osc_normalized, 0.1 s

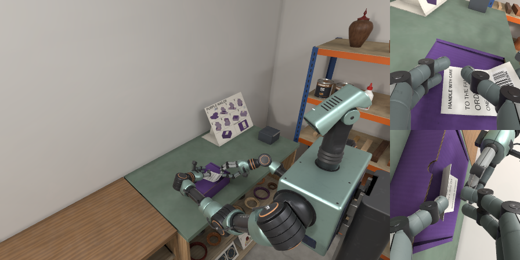R 547 -123 121, 69 62 -38, 28 25 93, 15, tips 0 -17 145, 12 15 146, -12 16 146. L 641 -80 110, 13 -92 -36, -97 -19 13, 18, tips 0 16 146, 12 -14 147, -12 -24 149. Base. Camera -71 686 1008, 61 -60 -51, -71 -70 -4

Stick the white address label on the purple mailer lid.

[-0.002, 0.002, 0.002, 0.000, 0.000, 0.000, 0.76, 0.000, 0.000, 0.000, 0.000, 0.000, 0.000, 0.000, 0.000, 0.000, -0.083, 0.046, 0.003, -0.002, -0.152, -0.078, 0.70, 0.000, 0.000, 0.000, 0.000, 0.000, 0.000, 0.000, 0.040, -0.007, 0.000, 0.000, 0.000]
